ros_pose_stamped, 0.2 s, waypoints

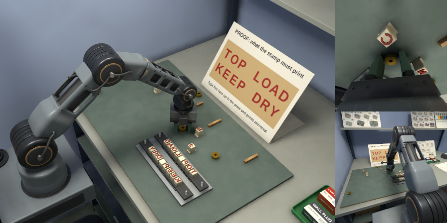R 579 -21 30, 0 1 -100, 82 -57 0, 38. Base. Camera -12 -851 1070, 39 62 -69, 84 -54 0
pose: {position: {x: 0.5794, y: -0.0207, z: 0.0302}, orientation: {x: -0.885, y: -0.465, z: -0.004, w: 0.004}}
gripper: {position: 0.0381}
base: {forward: 0.0000, left: 0.0000, turn_left: 0.000}

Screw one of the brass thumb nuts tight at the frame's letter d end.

pose: {position: {x: 0.5793, y: -0.0206, z: 0.0291}, orientation: {x: -0.885, y: -0.465, z: -0.004, w: 0.004}}
gripper: {position: 0.0001}
